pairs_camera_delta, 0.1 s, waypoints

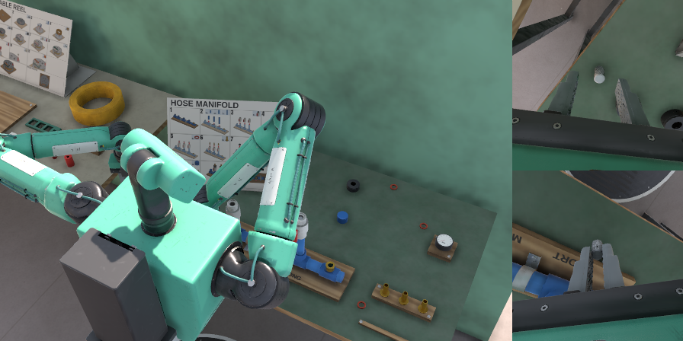R -126 230 1724, 5 70 71, -99 15 -7, 13. L -403 43 1921, 4 70 71, 100 -3 -3, 46. Base. Camera 1443, -5 -70 -71

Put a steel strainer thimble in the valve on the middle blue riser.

R: position x=+3 y=-16 z=-16 rotation rx=-0.3 ry=-0.2 rz=+0.2 grip=-13 | L: position x=+0 y=-1 z=+0 rotation rx=+0.3 ry=+0.4 rz=+0.3 | base forward=+0 left=+0 turn_left=+0.0
